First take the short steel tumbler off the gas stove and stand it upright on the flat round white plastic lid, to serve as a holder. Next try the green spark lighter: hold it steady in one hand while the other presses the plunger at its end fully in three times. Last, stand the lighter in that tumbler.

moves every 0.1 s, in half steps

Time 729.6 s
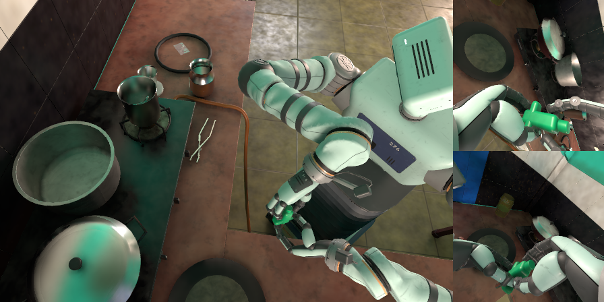C559 R538655308504599487406499465026t513519604i518557605m504558605e523634385 L538664307454497589558423528025t509479603i518443606m504440607e642655252

Rt500503500i500495500m500495500
Rt500504500i500495500m500495500
Rt500504500i500499500m500499500
Rt500501500i500498499m500499499
Rt500507498i500494498m500497498
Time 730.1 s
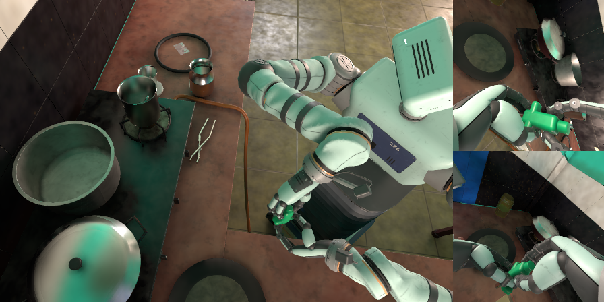C559 R537655308504599487406499465020t513522605i518554606m504554606e523634385 L538664307454497589558423528025t509478603i518443606m504440607e642656252

Rt501513496i499490497m500494498
Rt501515496i499489497m500494498
Rt501515496m500493498
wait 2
Lt505477492i499514496
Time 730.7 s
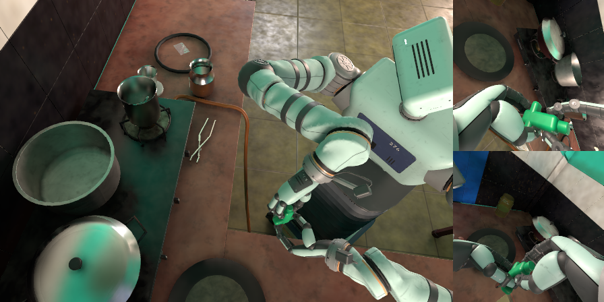C559 R537655308504599487406499465017t513523604i517553605m503553605e523634385 L538664307454497589558423528025t509479603i518443606m504440607e642655252

Lt502489497i500506498m500504499
Lt500501500i501500500m500499500
Li500499500
Lt500501500i500499500m500498500
Lt500501500i500498500m500498500
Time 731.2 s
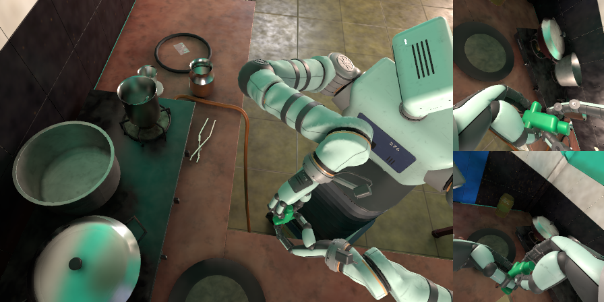C559 R537655308504599487406499465017t513523604i517552605m503553605e523634385 L538664307454497589558423528029t508481603i517441606m504438607e642656252

Lt501503500i500496500m500496500
Lt503510500i500489499m500492498
Lt505510501i500491500m500495499
Lt504507501i500496500m499498499
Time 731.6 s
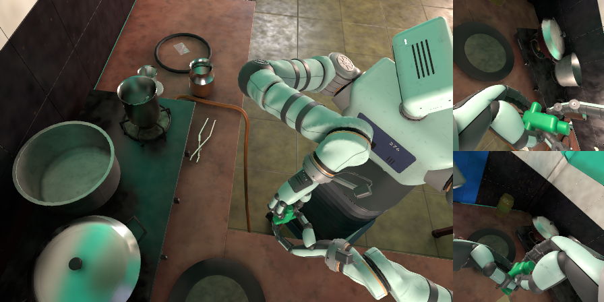C559 R538654308504599487406499465017t513523604i517552605m503553605e523634385 L538664307454497589558423528043t510487604i518432605m504431606e642656252

Lt504505501
L505494496t504504501
L508494488t505504501m500501500
L514494470
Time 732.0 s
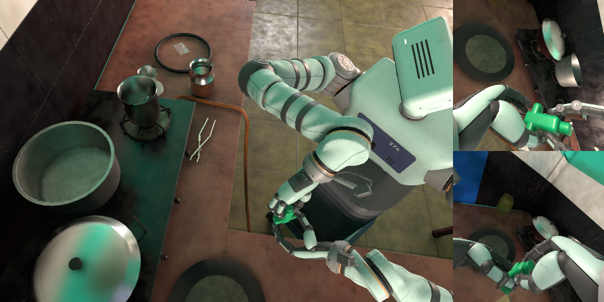C559 R537654308504599487406500465017t514523604i517553605m503553605e523634385 L539664306454497588558423528045t511490605i518432606m503432605e644656252

L522494451t505503500
R498496510 L527494442t504501500
R493494516500502500500 L527494442t499498500
R481494531500506500500 L522494454t498497500
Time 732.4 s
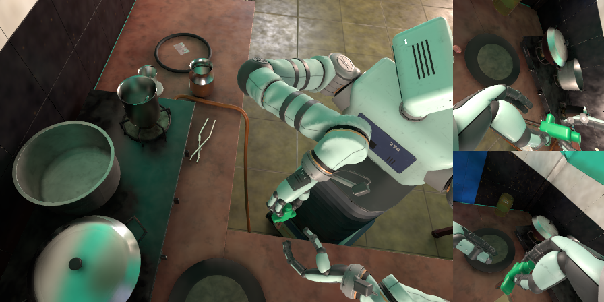C559 R537654309504599487406500466017t514523604i517553605m503553605e523634386 L544663293453497588558423528047t515492605i518432606m503432605e651658251

R470492548500510500500 L514496473t497497500
R458488565500512500500t499515495i500489496 L507496489
R447486580502516499500e484478578 L502496499
R444486587502518499500e486482584
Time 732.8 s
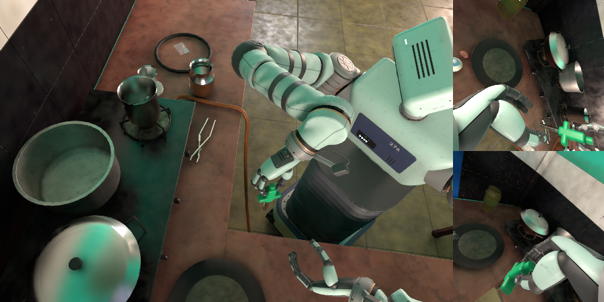C559 R527653323503599486403500475017t513523604i518552605m503553605e519630400 L546663289454497588558423528045t513489605i518432606m503432605e654659250

R443486588502516499500e486496584
R443486588503516500500e488506580
R443486588503518500500
R442488587503518500500
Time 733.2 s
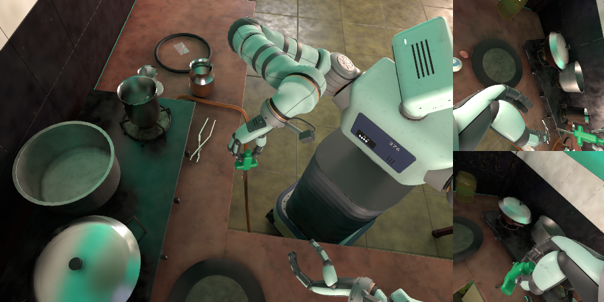C559 R515651342502599487401500488017t512523604i518552605m503553605e517629420 L546663289454497588558423528044t512489605i518432606m503432605e654659250

R442488587503518500500
R443488588503518500500
R444490587503518500500
R443494585503518500500e507522562
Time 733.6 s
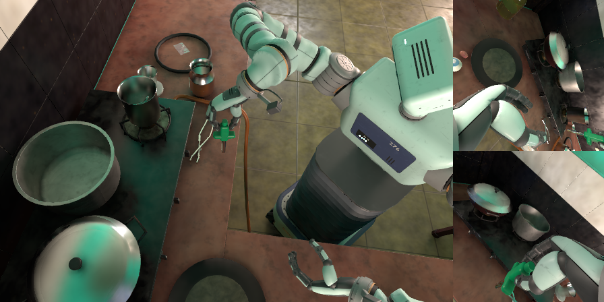C559 R503649359501599488400501500017t512523604i518552605m503553605e519631437 L546663289454497589558423528044t512489605i518432606m503432605e654659250

R443496585501518502500
R443498585501518502500
R444500587502518499500
R444502587502518499500t502516495i499491497
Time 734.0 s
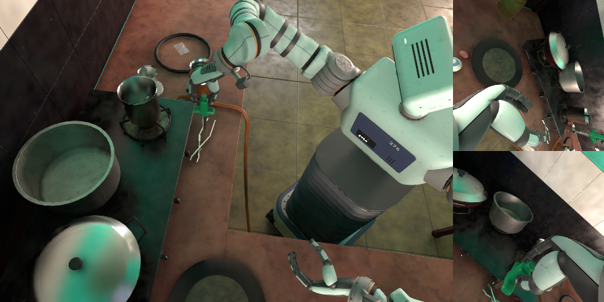C559 R488649381499599488401501515017t512523604i518552605m503553605e523635451 L546663289454497589558423528044t512489605i518432606m503432605e653659250

R443502585501518502500
R443504585501516502500
R443508585503516500500
R445510584503518500500
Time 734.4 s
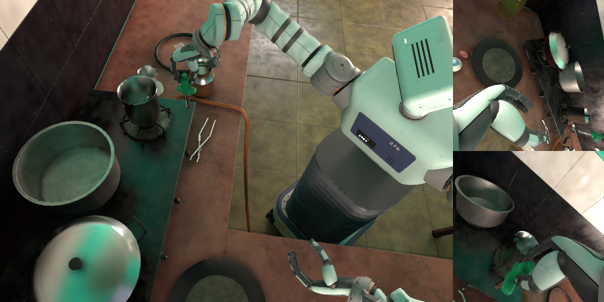C559 R475651400498599490404501528017t513523604i517552605m503553605e528637461 L546663289454497588558423528044t512489605i518432606m503432605e653659250

R445512584501518502500
R445514584501518502500
R445514584503518500500
R446516583501518502500
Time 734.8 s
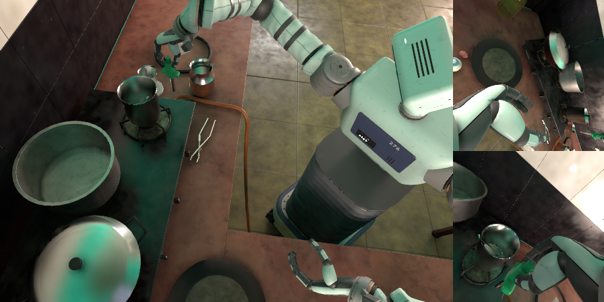C559 R462655419497600491409501541017t513523604i517552605m503553605e532639466 L546663289454497588558423528044t512489605i518432606m503432605e653659250

R446518583501516502500
R445520581501516502500
R447520580501518502500
R447520580501518502500
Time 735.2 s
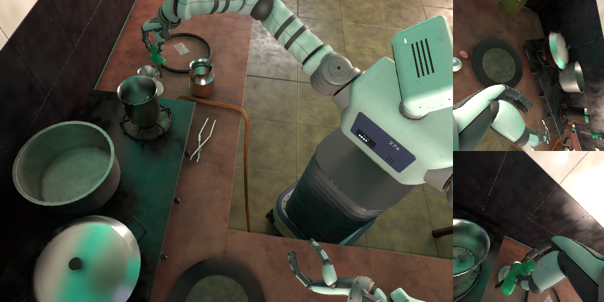C559 R450660438496600492415501552017t513523604i517552605m503553605e532640467 L546663289454497588558423528044t512489605i518432606m503432605e653659250

R445520578501516502500
R445520578503516500500
R448522576503516500500
R460530561501514502500
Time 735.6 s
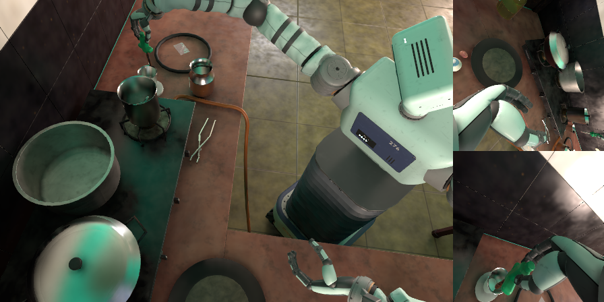C559 R437665456496600493422501562017t513523604i517552605m503553605e528642463 L546663289453497588558423528044t512489605i518432606m503432605e653659250

R472540541501510502500
R485534520
R498524504
R503512497
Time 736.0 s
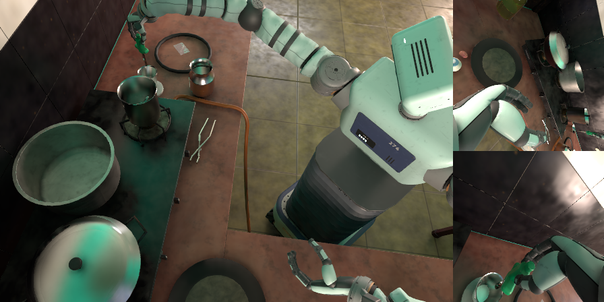C559 R433673462496600494425501566017t513523604i517552605m503553605e526645461 L545663289454497588558423528044t512489605i518432606m503432605e653659250

R505502496
hold
hold
hold
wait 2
